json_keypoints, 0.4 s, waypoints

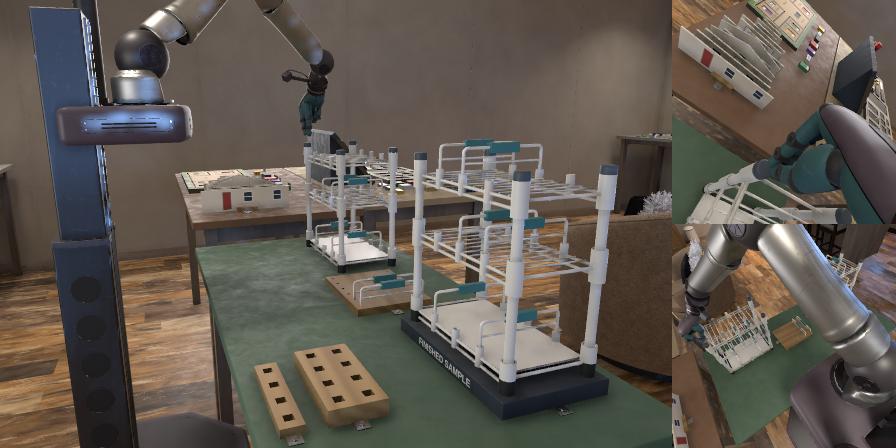R 540 361 386, 1 0 -100, -3 100 0, 0, tips 13 38 125, 22 45 124, 6 48 124, -10 40 63, -21 38 54. Base. Camera 83 -1282 481, 31 92 -23, 95 -32 -1
{"arm": {"points": [539.6, 360.8, 506.4, 540.6, 350.8, 386.4, 539.9, 370.8, 386.4], "thumb": [13.1, 38.0, 125.4], "index": [22.4, 45.2, 124.0], "middle": [6.0, 48.4, 123.8], "ring": [-9.6, 39.8, 62.6], "little": [-20.6, 38.0, 54.4]}, "base": [0.0, 0.0, 0.000]}

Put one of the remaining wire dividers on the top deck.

{"arm": {"points": [539.4, 360.2, 506.4, 541.9, 306.0, 386.4, 538.2, 414.5, 386.4], "thumb": [15.9, -6.0, 124.8], "index": [25.3, 100.1, 126.3], "middle": [6.2, 101.9, 126.7], "ring": [-9.6, 39.8, 65.0], "little": [-20.6, 38.0, 57.4]}, "base": [-0.1, -0.1, 0.000]}
